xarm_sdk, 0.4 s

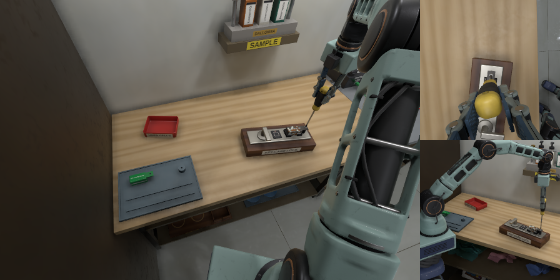R 654 -121 265, 5 -3 -100, -76 -65 -2, 31. Base. Head 12 51. Camera -7 151 735, 62 13 -78, 21 -98 0
arm.set_servo_cartesian([654.3, -120.6, 264.8, -179.1, -3.1, -49.9])
arm.set_gripper_position(191)
base.move(0.0, 0.0, 0.0)
head.move(12.1, 51.0)

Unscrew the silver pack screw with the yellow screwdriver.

arm.set_servo_cartesian([653.4, -124.9, 261.9, -179.4, -3.1, 1.8])
arm.set_gripper_position(2)
base.move(-0.1, -0.1, 0.0)
head.move(11.9, 51.0)
